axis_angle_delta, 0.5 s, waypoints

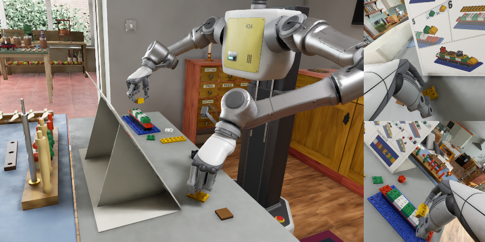R 529 -186 98, 0 1 -100, 99 17 0, 14, tips 16 29 122, 19 71 123, 7 48 68, -11 47 60. L 619 395 27, 7 -13 -99, -88 -47 0, 16, tips 16 -28 123, 17 -74 124, 6 -47 80, -11 -43 71. Base. Camera 985 863 414, -52 -79 -33, -85 53 5

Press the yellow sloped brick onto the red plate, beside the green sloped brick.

right position: 0.2 -7.0 -3.3; rotation: -0.04 0.02 -1.00 13.1; gripper: 0.0; thumb: 0.2 1.5 -0.5; index: 0.2 -1.5 -0.6; middle: 0.0 0.0 0.0; ring: 0.0 -0.1 0.0
left position: 0.0 0.0 0.0; rotation: 0.77 -0.53 -0.35 0.1; gripper: 1.6; thumb: 0.0 0.0 0.0; index: 0.0 0.0 0.0; middle: 0.0 0.0 0.0; ring: 0.0 0.0 0.0
base: 0.0 0.0 0.0
